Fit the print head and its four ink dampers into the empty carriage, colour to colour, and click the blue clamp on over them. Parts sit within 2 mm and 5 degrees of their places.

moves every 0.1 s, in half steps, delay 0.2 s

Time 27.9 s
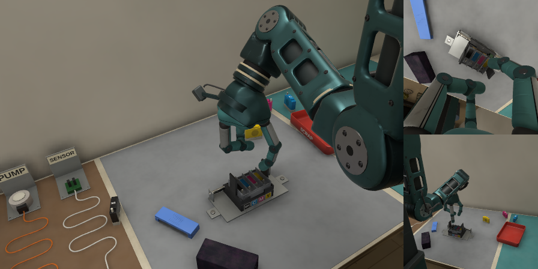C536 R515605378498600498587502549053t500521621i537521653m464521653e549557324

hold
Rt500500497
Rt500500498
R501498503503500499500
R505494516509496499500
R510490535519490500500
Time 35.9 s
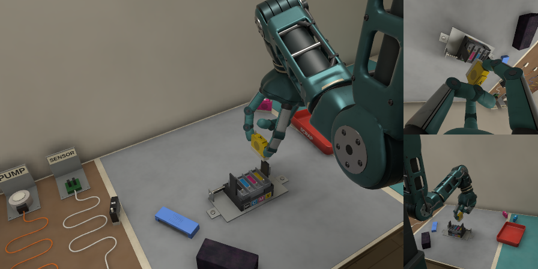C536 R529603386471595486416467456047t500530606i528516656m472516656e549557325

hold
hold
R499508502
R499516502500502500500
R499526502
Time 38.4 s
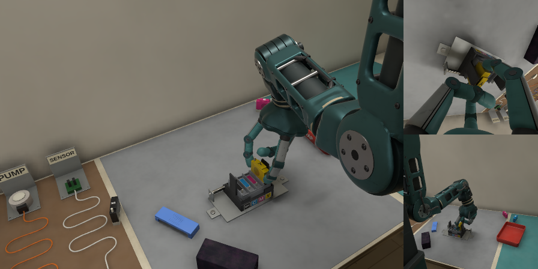C536 R529619386471594485418467454047t500530606i529516656m472516656e549557323

Ri515509500m486508500
Ri520512499m480511499
Ri516509499m484509499
Ri500500498m499501498
Ri492496498m507496498
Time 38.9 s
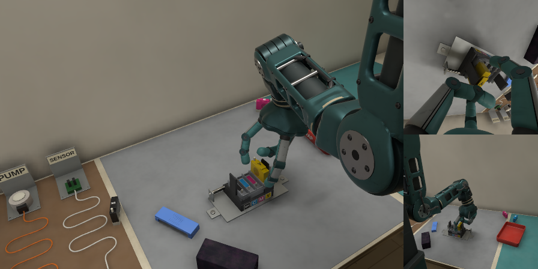C536 R529619386471595485417467454069t500530606i543525656m458524656e549557323

Ri492495498m508496498
Ri495497498
Rm502499499
hold
hold
R500484500
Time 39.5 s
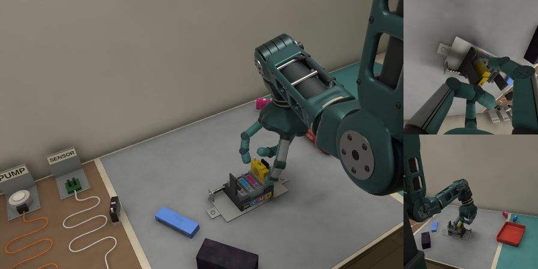C536 R529619386471595485418467454060t500530606i537521653m463521653e549557323

R498468499
R494450498
R484442497
R452452493
R421468485
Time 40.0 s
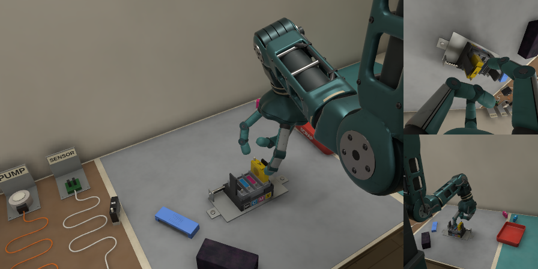C536 R528610385471595485417468454059t500530606i536521653m463521653e549557323

R405484482499500502500
R403494481499502504500
R403498481501504504500
R401498480504506508500
R402498478507508511500
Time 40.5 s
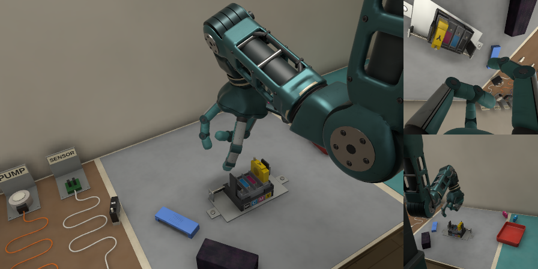C536 R505604381470594486417467454059t500530606i536521653m463521653e548557329

R404498479508510513500
R405498482506512515500
R403498481501516515500
R403500481500520513500
R405506482497522510500
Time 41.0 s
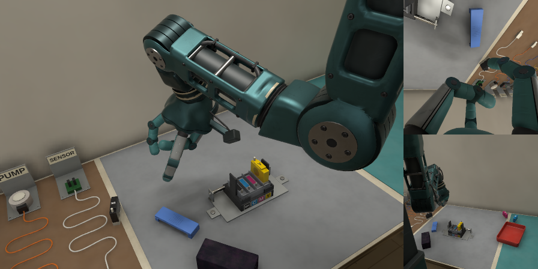C536 R478603376460592495417462460060t500530606i536521653m463521653e541557334

R415524483489524501500
R430540488486524491500
R450548492488520486500
R470550495490514484500
R486544498493506489500
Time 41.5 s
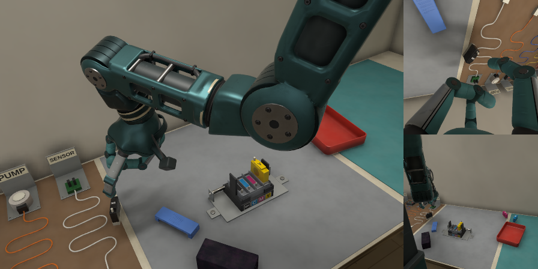C536 R455610371459591498410460482060t500530606i536521653m463521653e524553340

R496532499496502494500
R500516500
hold
hold
R500514500
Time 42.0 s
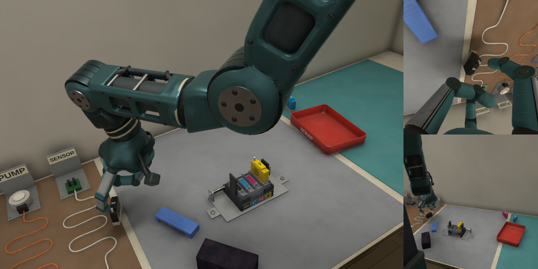C536 R453619371466594496407466488059t500530606i536521653m463521653e515549344

R500530500
R500536500
R500534500
R500528500
R500520500
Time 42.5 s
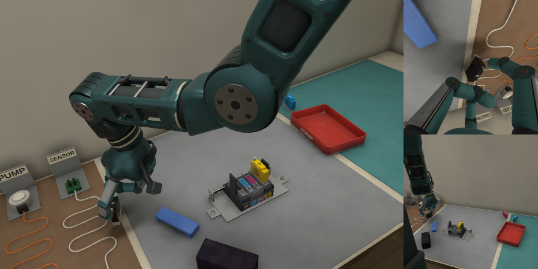C536 R453625371466594496407466488060t500530606i536521653m463521653e514549344

hold
R500502500
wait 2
Ri491495500m508495500
Ri482490500m518490500
hold
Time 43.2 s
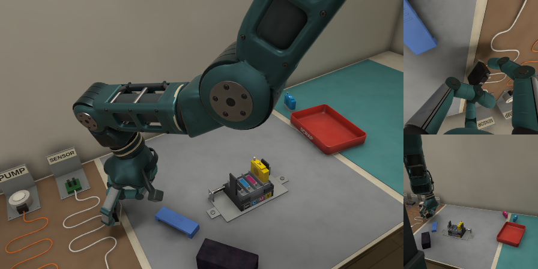C536 R452628371466594496407466488060t500530606i536521653m463521653e513548345

Ri486492499m515492499
Ri479488495m522487494
Ri479488494
hold
Ri479488493
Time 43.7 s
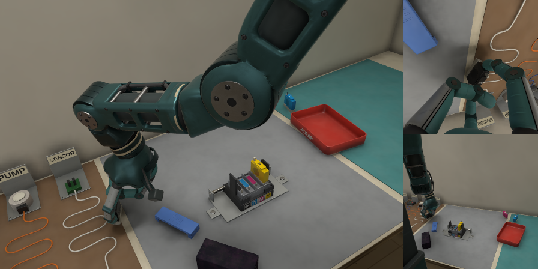C536 R452628371466594496407466488047t500530606i528516656m471517656e513548345

hold
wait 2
R500496500
R500486500
R500470500
R501460498
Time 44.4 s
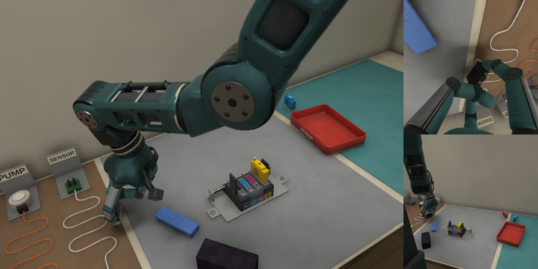C536 R453628371466594496407466488047t500530606i528516656m472516656e513548345

R503462499
R500468500
R499482502
hold
hold
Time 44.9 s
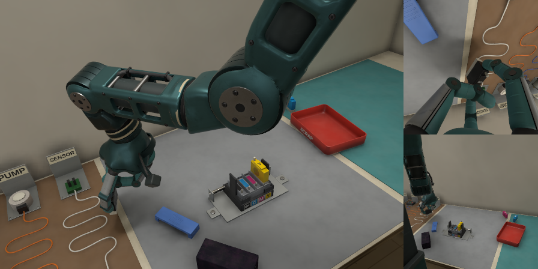C536 R453619370466594496407466488047t500530606i528516656m472516656e515549344

hold
R502480501503500505500
R504458501505502510500
R508440507510510520500
R515428513513520530500
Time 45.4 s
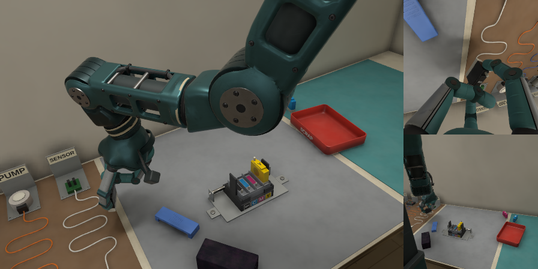C536 R453616371465594496407465488047t500530606i528516656m472516656e516550343

R523432520512534533500
R529446528508546534500
R529464533500554527500
R527478534494558519500
R524490535489558515500
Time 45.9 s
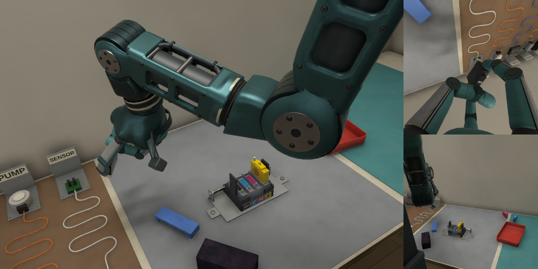C536 R457599376444581517418442505047t500530606i528516656m472516656e532555337

R525498533486558512500
R525500533484558510500
R525500533484558510500
R527500534482558509500
R527500534483558507500
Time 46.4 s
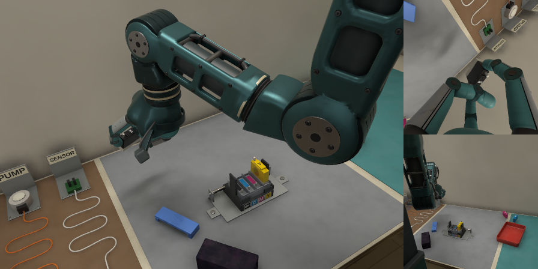C536 R464596386449576539443436551047t500530606i528516656m472516656e537556336

R526500536482560505500
R526502538480558502500
R526502538481558500500
R526502538481558500500
R526502538480558498500
